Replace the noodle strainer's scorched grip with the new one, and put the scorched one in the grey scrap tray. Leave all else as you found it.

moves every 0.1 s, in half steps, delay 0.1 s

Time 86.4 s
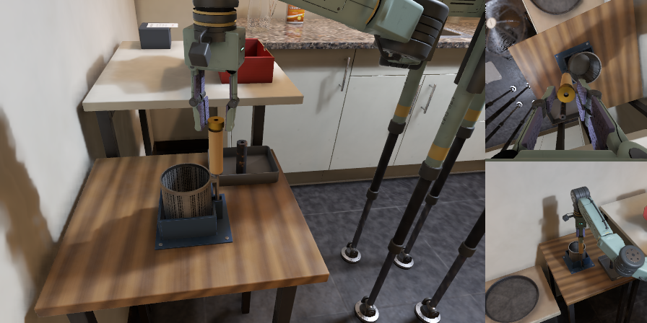C534 R488563373500600500400500500037e572527396

R502498501500382500500e499490502
R500500500502382501500
R500500500500382500500e501492503
R500500500500382500500
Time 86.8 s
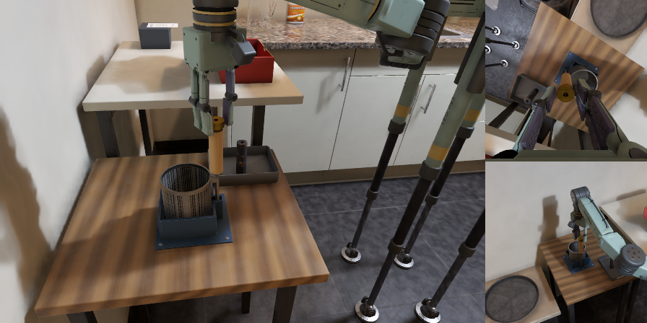C534 R488563373500600500427500431037e572526396

R500500500500382500500e501490503
R500500500500380500500
R500500500500384500500
R500500500500384500500e501492503
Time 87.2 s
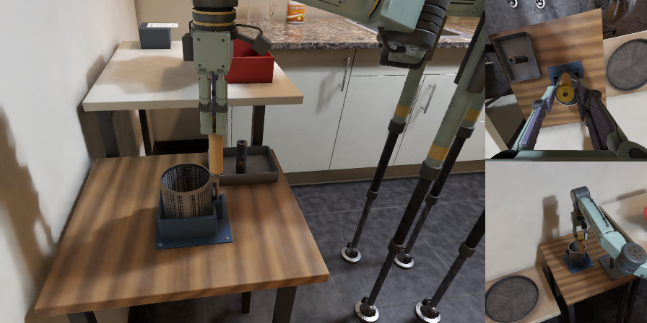C534 R488563373500600500516500401037e572525397

R500500500500382500500
R500500500500384500500e502488505
R500500500500382500500
R500500500499382502500
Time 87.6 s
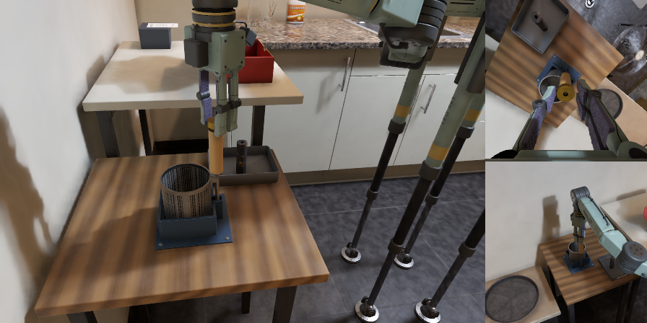C534 R488563373501600500586499449037e572522398

R500500500500384500500e503492503
R500500500500382500500
R499498502500382500500e502486505
R500500500500380500500
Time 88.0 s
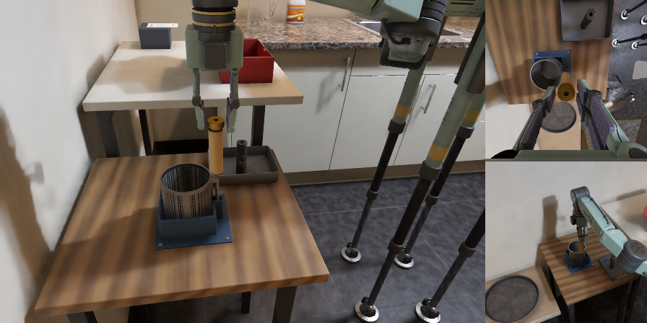C534 R488563373501600500595500532037e573520398

R501500498499382502500e505486504
R500502500500382500500
R500498500500384500500e504486508
R500500500500388500486
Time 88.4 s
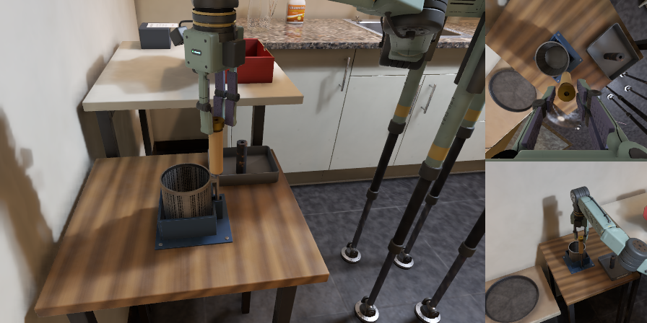C534 R488563373500600500548500588037e573519399

R500500500500414500500
R500500500500450500500
R500498500499490502500
R500500500499526502500
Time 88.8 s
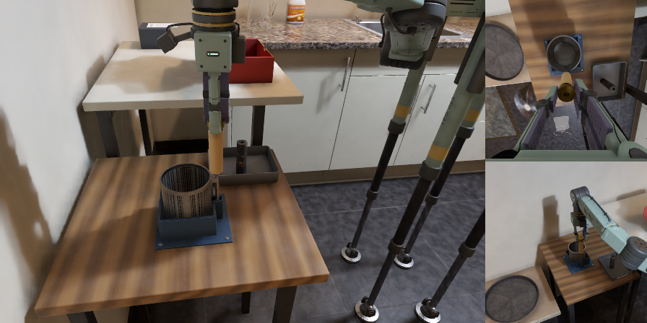C534 R488563373500600500498500600028e573517399

R500500500500568500500e498502499
R500500500500600500494
R500500500500614500500
R500500500500616500500e495508496
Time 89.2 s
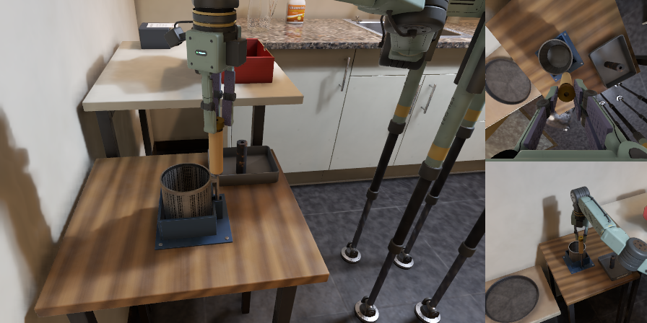C534 R488563373500600500559500581027e573519398

R500500500500616500500
R500500500500618500500
R501500498500620500500e497510497
R500500500500620500500
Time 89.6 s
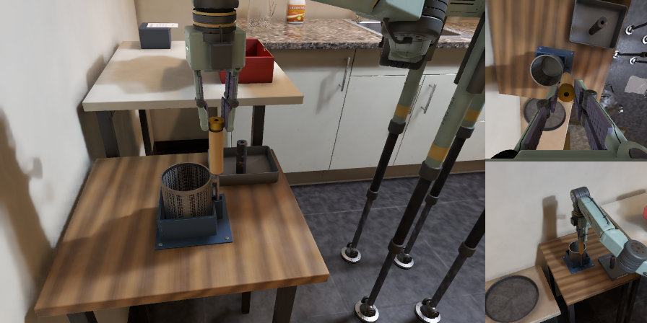C534 R488563373500600501600500508027e573521398

R500500500498618499500
R500500500498620499500e499508497
R501500498500616500500
R501500498500616500500e501508498
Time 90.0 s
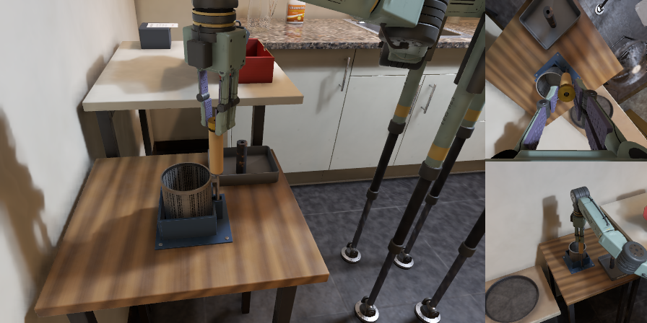C534 R488563373500600500577500437027e573523397

R500500500498616499500
R500500500498616499500e498504499
R500500500498620499500
R501500498499618502500e503504497
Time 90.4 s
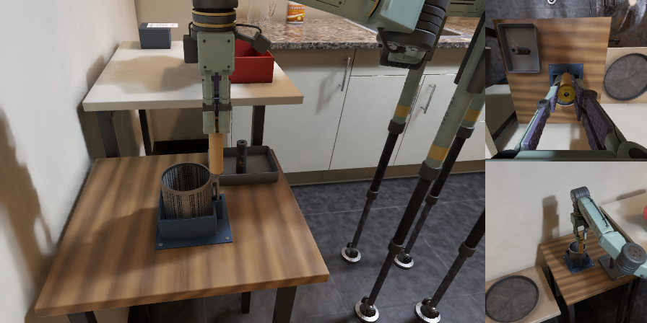C534 R488563373500600500492500400027e572525397

R499500497499618502500
R498500499499618502500
R498500499497616501500e501504498
R500500500497618501500
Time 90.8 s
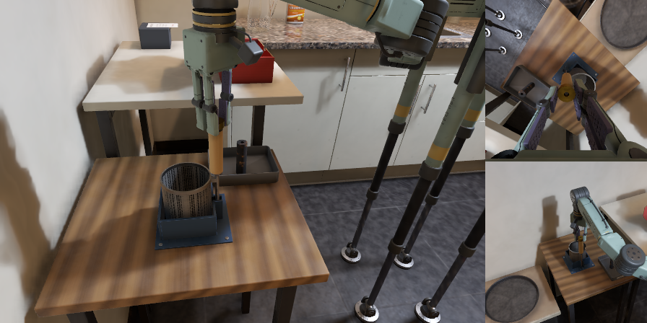C534 R488563373500600500419500441027e572527396

R500500500499618502500e503502497
R500500500500618500500
R500500500500618500500
R500500500500620500500e500504500
